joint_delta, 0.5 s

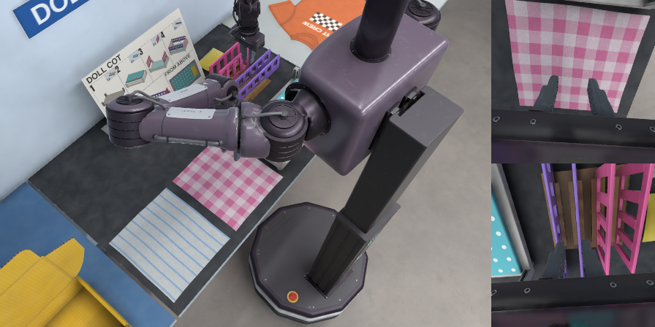R joints 90 22 -110 73 -70 6 43, 553 -134 154, -1 0 -100, 99 14 -1, 22. L joints 93 46 -123 130 -64 -18 87, 304 170 135, 0 0 -100, -99 -15 0, 40. Torso joints 842. Base. Camera -219 595 1203, 37 -35 -86, -68 -73 0

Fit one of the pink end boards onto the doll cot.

R502448496427497525483500 L507520497505498502485500 B500500500
